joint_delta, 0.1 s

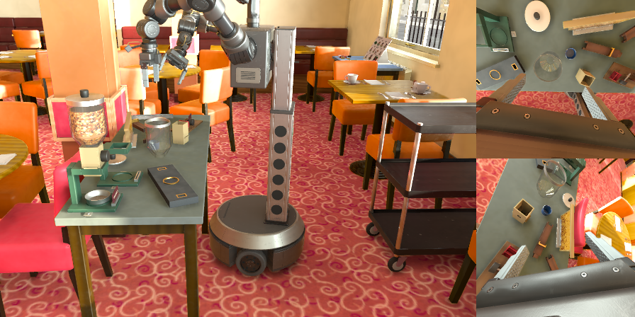R joints 105 1 -93 110 -46 -13 -116, 429 181 293, 18 68 -71, 63 48 61, 110. L joints -16 131 12 114 -65 32 132, 406 489 326, 0 0 -100, 0 -100 0, 110. Torso joints 724. Base. Camera -227 2114 668, 15 -92 -37, -99 -17 1

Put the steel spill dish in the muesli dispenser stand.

R400523477507581310600500 L500500500500500501500500
